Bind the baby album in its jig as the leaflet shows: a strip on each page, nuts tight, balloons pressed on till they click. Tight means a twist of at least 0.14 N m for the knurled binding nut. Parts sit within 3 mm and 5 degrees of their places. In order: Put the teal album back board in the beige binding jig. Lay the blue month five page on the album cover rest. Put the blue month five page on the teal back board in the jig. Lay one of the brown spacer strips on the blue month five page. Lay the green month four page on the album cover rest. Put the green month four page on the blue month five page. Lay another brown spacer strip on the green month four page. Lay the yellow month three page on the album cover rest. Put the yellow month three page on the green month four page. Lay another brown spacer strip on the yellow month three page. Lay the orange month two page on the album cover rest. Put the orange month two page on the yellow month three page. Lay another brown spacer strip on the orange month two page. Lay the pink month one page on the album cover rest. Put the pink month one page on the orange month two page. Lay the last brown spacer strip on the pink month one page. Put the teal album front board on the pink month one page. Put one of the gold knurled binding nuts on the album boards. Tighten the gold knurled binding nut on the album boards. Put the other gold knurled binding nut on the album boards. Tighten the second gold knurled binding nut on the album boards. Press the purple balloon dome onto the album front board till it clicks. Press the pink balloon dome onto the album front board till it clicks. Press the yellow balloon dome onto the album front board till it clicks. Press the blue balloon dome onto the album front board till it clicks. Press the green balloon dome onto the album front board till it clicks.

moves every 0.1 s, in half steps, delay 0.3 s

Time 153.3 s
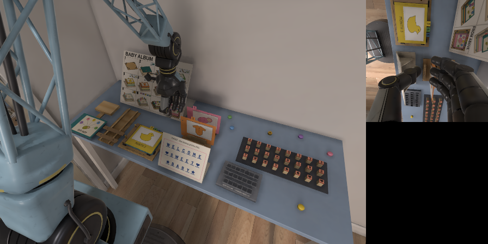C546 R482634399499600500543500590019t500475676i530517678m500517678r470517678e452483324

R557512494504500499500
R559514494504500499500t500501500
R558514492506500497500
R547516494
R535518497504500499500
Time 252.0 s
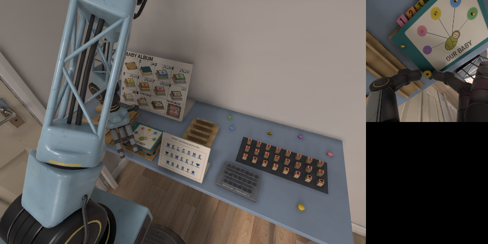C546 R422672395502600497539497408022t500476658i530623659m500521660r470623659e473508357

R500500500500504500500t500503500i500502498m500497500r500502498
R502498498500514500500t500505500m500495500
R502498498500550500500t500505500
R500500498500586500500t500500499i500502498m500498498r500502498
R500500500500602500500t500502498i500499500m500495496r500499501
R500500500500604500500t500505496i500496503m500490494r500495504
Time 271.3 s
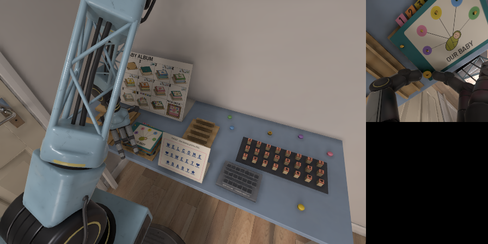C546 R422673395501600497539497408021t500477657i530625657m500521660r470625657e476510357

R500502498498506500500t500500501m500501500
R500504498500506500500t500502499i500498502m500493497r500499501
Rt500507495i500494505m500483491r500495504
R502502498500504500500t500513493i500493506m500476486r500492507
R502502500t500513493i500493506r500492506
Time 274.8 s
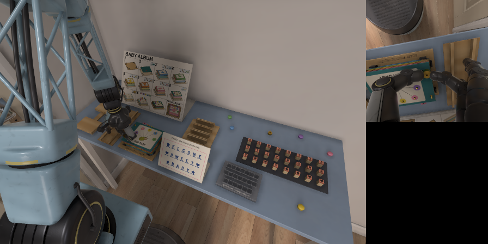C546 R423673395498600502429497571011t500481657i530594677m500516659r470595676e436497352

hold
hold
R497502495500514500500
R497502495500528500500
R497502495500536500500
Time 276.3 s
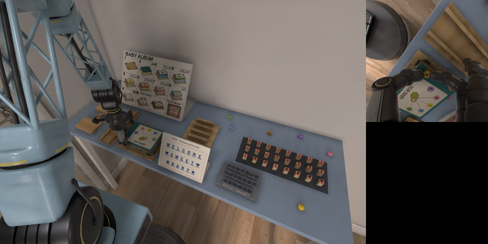C546 R422673395499600503480497598011t500481657i530594677m500516660r470595676e429496351

R502500500500388502500t500498500m500500499e554506505
R502500500500390502500t500496500m500502499
R500500500500390502500t500496500m500503499
R500500500500390502500
R502500500500390500500t500499500i500513493m500502500r500512493
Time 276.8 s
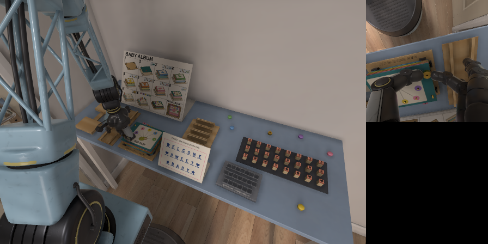C546 R422672395497600501413497549015t500480657i530594677m500518660r470595676e442497352

R502500502500390500500t500500501i500518490m500501501r500517491
R500500500500390502500i500523486r500520487
R502500500500390502500i500516489r500516489
R502500500500390502500i500512491r500512490
R498502502500392500500r500509493
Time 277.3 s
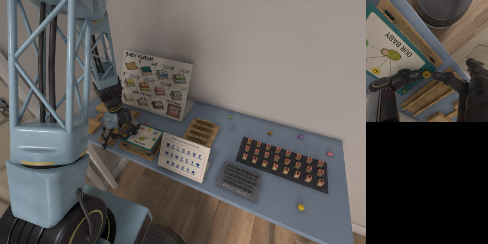C546 R422672395497600498414497449022t500476657i530608670m500522660r470608670e458501354

R500502502500396500500
R500500500500398500500i500505496
R500500500500400500500
R500502500500430500500
R498506500500472502500i500501499
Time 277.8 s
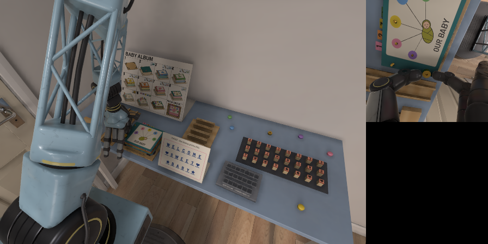C546 R422672395500600496498496400022t500476658i530622660m500522660r470624657e472507356

R500506500
R500502500500502500500r500500499
hold
Rt500499501r500501499
hold
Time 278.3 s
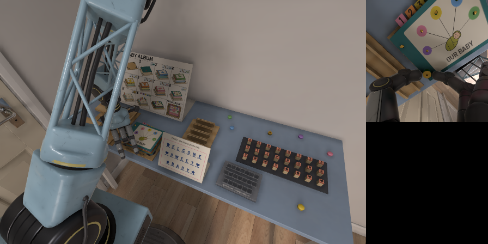C546 R422673395501600497539497408021t500477657i530625657m500522660r470624657e476510357

R502502498t500500501m500499500
R502504498500504500500t500503499i500496503m500493497r500496504
Rt500508496i500493506m500486493r500493506
Rt500514493i500493506m500479488r500493506
Rt500513493i500492506m500480488r500492506
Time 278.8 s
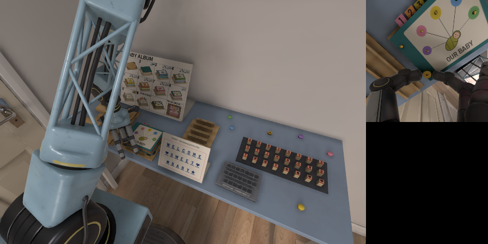C546 R422673395501600497538497407019t500477657i530624658m500520659r470625657e475509357

Rt500514494i500492506m500480489r500492506
R500500500500502500500i500492506m500479489r500492506
R500500500500504500500i500492505r500492505
R502502500498504500500i500492505m500478488r500492505
R502502500498504500500i500492505r500492505
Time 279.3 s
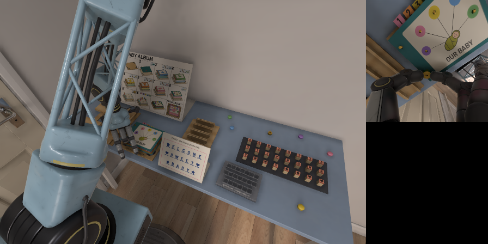C546 R422673395501600497536497407012t500481656i530612667m500517658r470613667e475509357

R502502500500504500500i500492505r500492505
hold
hold
R500502500500512500500
R500502500500526500500
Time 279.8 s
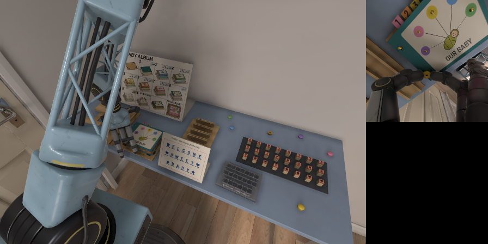C546 R422673395501600497534497406012t500481657i530600674m500516659r470601674e475509357

R500502500500544500500
R500502500500558500500
R500502498500564500500
R502502498500566500500
R502502498498568500500
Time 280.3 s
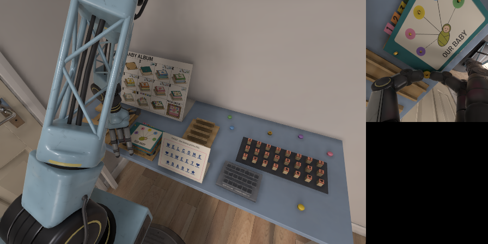C546 R422673395500600497505497400012t500481657i530599675m500516659r470600675e471507356

R502502498498568500500
R502502498498566500500
R500502498500566498500
R500504498500566498500
R500502498500566500500
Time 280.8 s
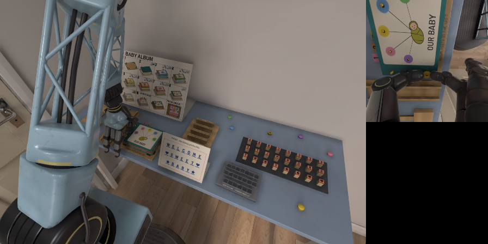C546 R422673395498600497447496416012t500481657i530599675m500516659r470600675e464503355

R502502498500566502500
R500502498500566500500
R500502498498568500500
R500502498498568500500
R501502496500566500500
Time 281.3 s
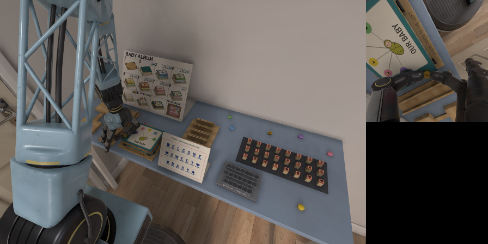C546 R422673395497600499408497461011t500481657i530599675m500516659r470600675e454500354

R501502496500566500500
R501504496500566500500
R501502496500566500500
R501502496500568498500
R501502496500568500500
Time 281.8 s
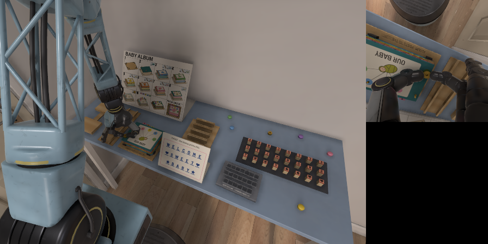C546 R422673395496600501402496521011t500481657i530599675m500516659r470600675e446498353

R499502496500566500500
R500502498500566500500
R498502498500566500500
R498502498500562500500
R501502496500540500500
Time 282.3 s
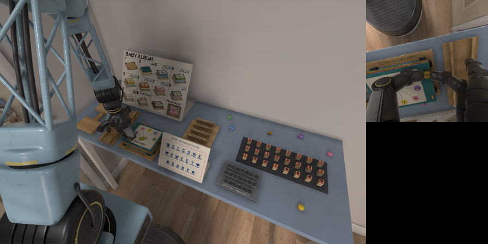C546 R422673395497600503432496573011t500481657i530599675m500516659r470600675e437497352

hold
hold
R498502498498516500500
R498502498498530500500
R498502498500534498500
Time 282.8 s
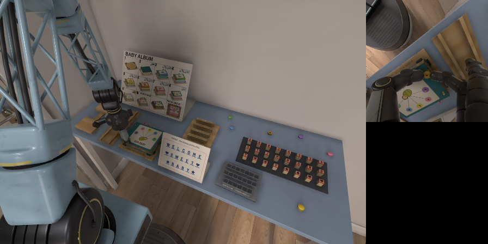C546 R422673395498600504456496590011t500481657i530599675m500516659r470600675e432496351

R498502498500534498500
R498502498500522500500
hold
hold
hold
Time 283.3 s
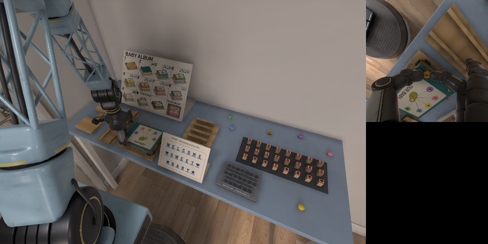C546 R422673395499600503480497598011t500481657i530599675m500516659r470600675e428496351

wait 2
R498498498500498500500t500512494i500501499m500480488
R499496496500488500500t500505497i500500499m500490495
R499496496500452500500t500500499i500501500m500499500
R499496496500412500500t500499500i500500501m500501500
R500498498500392502500t500499500i500500501
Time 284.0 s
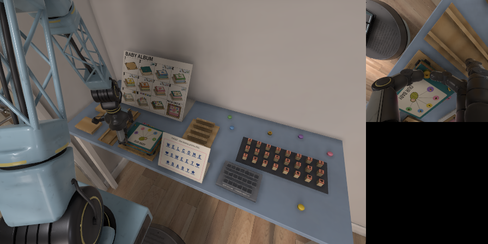C546 R422673395499600503477497597011t500481657i530599675m500516659r470600675e429496351

R502500498500388502500t500498500m500500499
R502500500500388500500t500497500i500499500m500501499
R500500500500388500500t500496500i500500499m500503499
R500502500500390502500i500500499
R502502502500392502500i500510494m500502501r500509494
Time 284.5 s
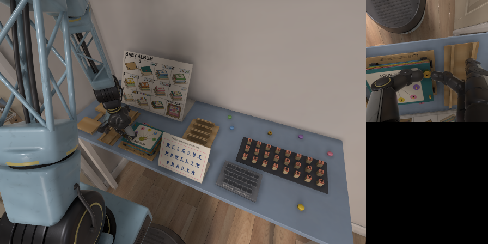C546 R422672395497600501408497539016t500479657i530599676m500519659r470600675e442497352

R502500502500390502500t500499501i500516490r500514491
R500500500500390500500i500516490r500519487e555518508
R502500500500392500500i500514490r500516489
R500500500500394500500i500511491r500511491
R500500502500396502500i500508493r500506495
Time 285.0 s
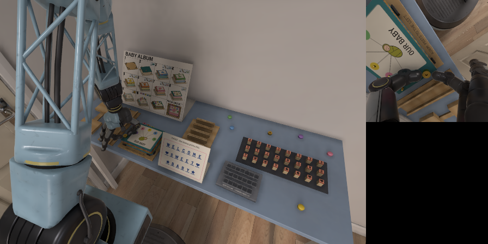C546 R422672395497600498420497440021t500476657i530612667m500521660r470612667e459501354

R500500500498398502500
R500500500500398500500r500502498
R500500500500400500500
R500502500500426500500
R500506502500468500500
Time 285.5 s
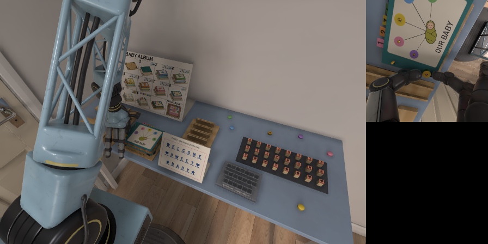C546 R423672395500600496506496400022t500476658i530624658m500521660r470624658e473508356

R498506500500494500500
hold
hold
R500502500t500500501
hold
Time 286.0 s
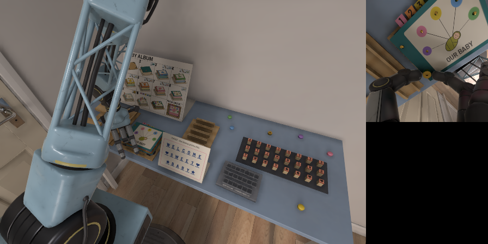C546 R422673395502600497539496408021t500476657i530624657m500521660r470624657e477510357

hold
R500502500500502500500t500502500i500498502m500496499r500498502
R500504500500504500500t500506498i500494505m500490496r500495505
Rt500511495i500493506m500482491r500493506
Rt500514493i500492506m500478487r500492506
Ri500492506r500492506
Rt500514494i500492506m500478488r500492506
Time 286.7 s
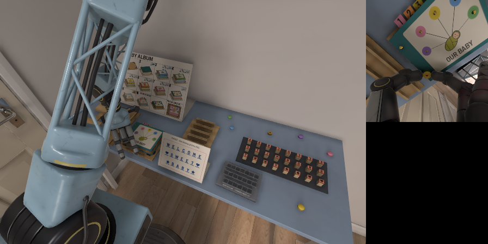C546 R422673395502600497537496407013t500480656i530620661m500517658r470621661e476510358

R500500500500502500500i500492505r500492505
R500502500500504500500t500514493i500492505r500492505
R500502500500506500500i500492505m500477487r500492505
Ri500492505r500492505
Ri500493504r500492504
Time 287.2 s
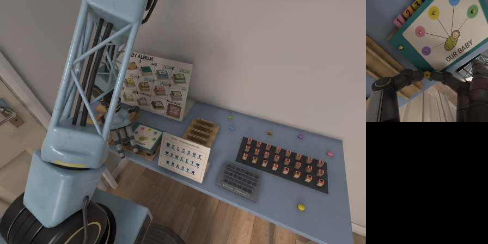C546 R422673395501600497535497407012t500481657i530607670m500517659r470608670e476510357

hold
hold
R500502500498512500500i500498500r500496502
R500502500498526500500
R500502500500542500500i500498501r500497501
R502502498500554500500i500497501
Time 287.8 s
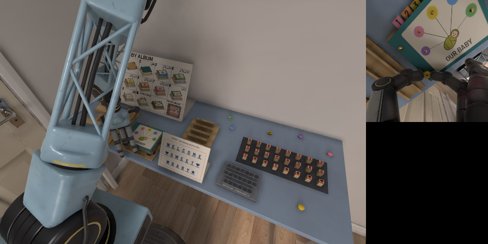C546 R422673395501600497533497406012t500481657i530599675m500517659r470598675e476510357

R502502498500560500500
R502502498500562500500
R502504498500564498500
R502504498498564498500
R500502498498562500500
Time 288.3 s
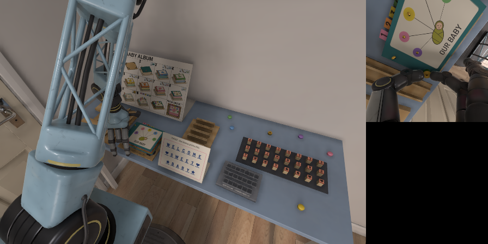C546 R422673395499600497490497401011t500481657i530594676m500516659r470594676e470506356

R502502498500560500500
R502504498500546500500
R500504498498532500500
R500500500500496500500
R500500500
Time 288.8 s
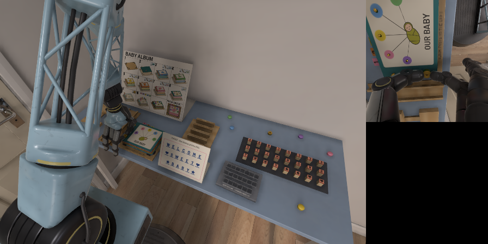C546 R422673395498600498440497420012t500481657i530594676m500516659r470594676e463503355

hold
hold
hold
R500500500500516500500
R500500500498530500500
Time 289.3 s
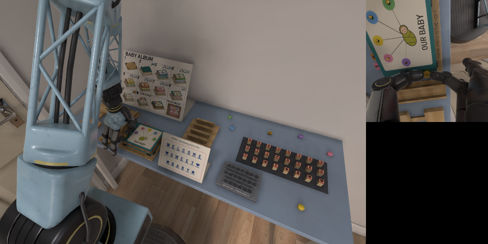C546 R422673395498600498440497420012t500481657i530594676m500516659r470594676e463503355

R500502500498536500500
R502502498500534500500
R502502498500524500500
hold
hold
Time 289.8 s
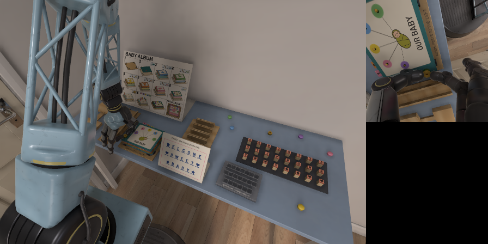C546 R422673395497600498424497436012t500481657i530594676m500517659r470594676e460502355

R502502498500516500500
R502502498500530500500
R503502496500536500500
R503502496500534500500
R500502498500522500500
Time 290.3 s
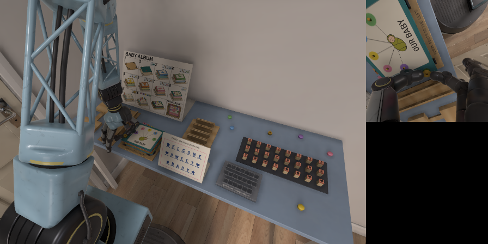C546 R422673395497600498415496447012t500481657i530594676m500516659r470594676e458501355

R500502498500510500500
hold
hold
R500502498500514500500
R500502498500530500500
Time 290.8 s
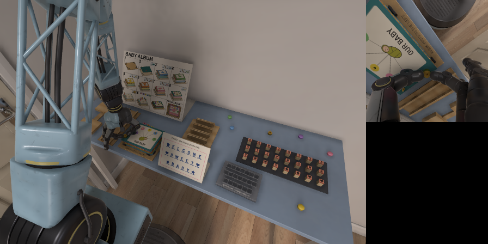C546 R422673395497600499408496462011t500481657i530594676m500516659r470594676e456500354

R500502498500536500500
R500502498500534500500
R500502498500522500500
hold
hold
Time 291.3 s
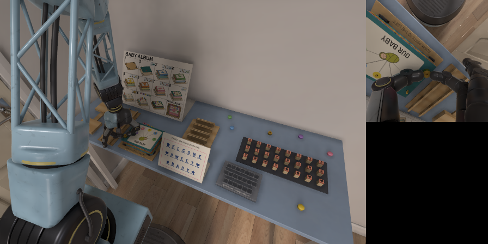C546 R422673395496600499401496484012t500481657i530594676m500516659r470594676e452499353

Rt500511494m500483490
R500498500t500504498m500494497
Rt500499500m500500501
R500496498m500501500
R500492498500502500500t500499500m500501500
R500486500t500498500m500501500
R500480500t500496500i500507497m500504500r500507497
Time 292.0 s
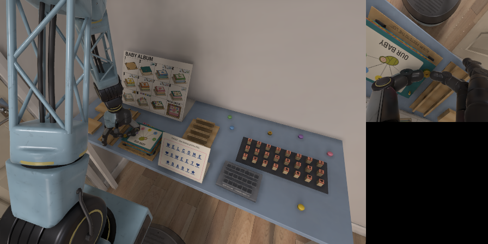C546 R422672395496600500401496487013t500480657i530594676m500516660r470594676e452499353

R504476501t500493500i500519490m500507500r500516491
R526480500500504500500t500493500i500520489m500508500r500517491
R554486501500508500500i500518488r500516490
R585488502500510500500i500513490r500513491
R607488503500512500500t500499501i500510492r500512491
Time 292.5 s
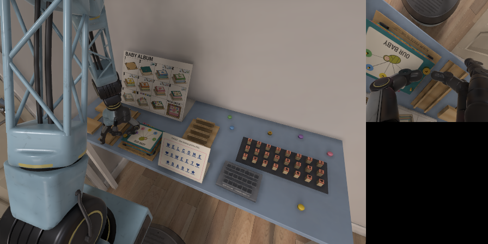C546 R423667395497600500401497488022t500476657i530606671m500522660r470604671e454496348

R619490504500514500500t500499501
R621494504500514500500r500505496
R619498502498514500500i500501499
R619500502498514500500
R621500504500514498500
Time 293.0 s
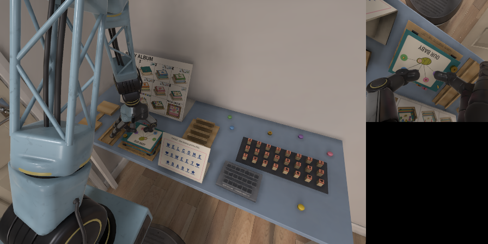C546 R449664396496600500400496499031t500472658i530624658m500526660r470624658e470495340

R621502504500512498500
R619504502500512498500
R621506504500512498500
R619506504500512498500
R619506504500510500500
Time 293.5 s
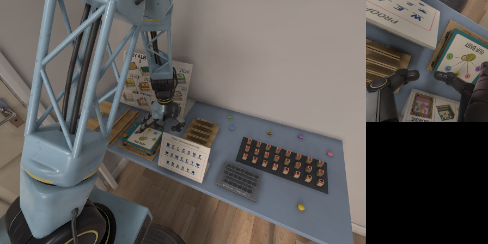C546 R481665397496600500401496511031t500471658i530624657m500526660r470624657e487498334

R619506502500510500500
R619506502500510498500
R619508504500510498500
R619508504500508498500
R621508502500508498500
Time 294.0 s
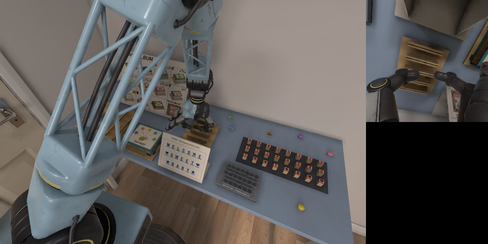C546 R513666398496600500402496521031t500471658i530624657m500526660r470624657e503506329

R619506504502508498500
R619506504502508498500
R621508502500506498500
R619508504500506498500
R619508504500506498500
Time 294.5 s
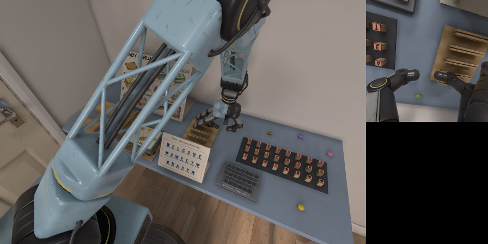C546 R545668399496600501404496528031t500471658i530624657m500526660r470624657e517516326

R619508502
R619508504500504498500
R612508505500504498500
R602508504500504498500
R574506502
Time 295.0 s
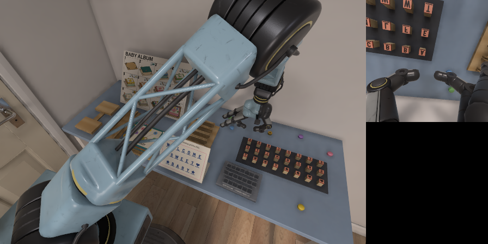C546 R578670400496600501406496533031t500471658i530624657m500526660r470624657e530531324

R546502502
R526500504
R516500502
hold
hold
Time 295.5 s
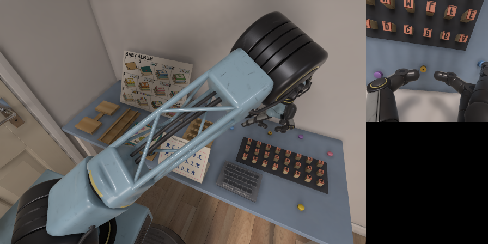C546 R599671401496600501406496535031t500471658i530624657m500526660r470624657e537543325

hold
hold
R500500500
hold
hold
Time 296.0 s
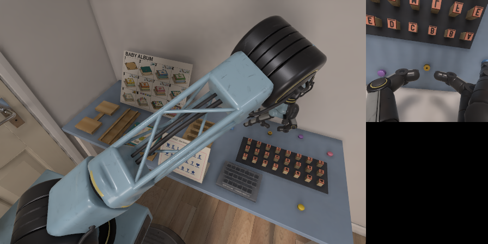C546 R600671401497600501406497535031t500471658i530624657m500526660r470624657e537543325

R499522504t500501500m500499500
R501540508
R501548510
R499538506t500501500
R498530502
R500526500
hold
R500504500502500500500
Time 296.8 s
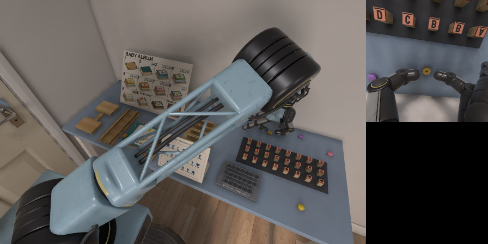C546 R600681403497600501406497535029t500472658i530624657m500525660r470624657e539550328

hold
Rt500499501
Rt500500501m500498500
Rt500503501m500495500
Rt500504501
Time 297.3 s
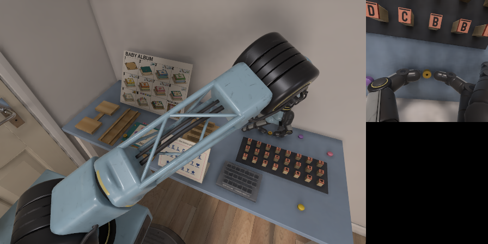C546 R600683403497600502406497535028t500474657i530624657m500525660r470624657e539550328

Rm500495500
Rt500503501m500495500
Rt500503501m500495500
Rm500495500
Rt500501499m500496498
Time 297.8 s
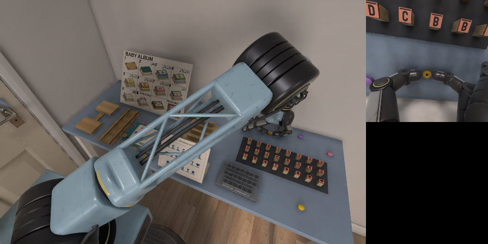C546 R600683403497600502406497535018t500477657i530624657m500519660r470624657e539550328

Rt500506496i500495504m500487492r500497502
Rt500512493i500493506m500479487r500493506
Rt500514493i500492506m500478486r500492506
Rt500515493i500492506m500478487r500492506
Ri500492506m500477487r500492506
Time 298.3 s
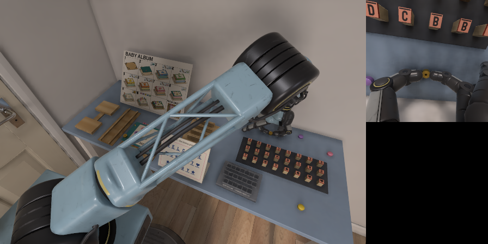C546 R600683403497600502406497535013t500479656i530621660m500515659r470621660e539550328

Ri500492505r500492505
Ri500492505m500477486r500492505
R498500498i500492505r500492505
R488480498i500492505r500492505
R472456500
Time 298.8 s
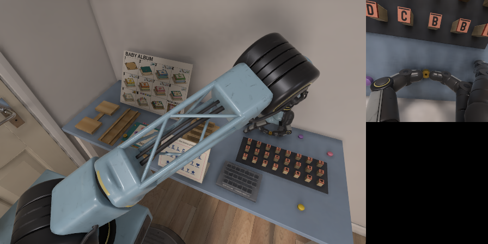C546 R600683403496600502406496535012t500479657i530612667m500515660r470612666e540551328

R447430503498498498500i500492505r500492505
R425420504498496500500i500492504r500492504
R408426506500494500500i500491504r500492504
R398436506500494502500
R392446507500492502500r500496502
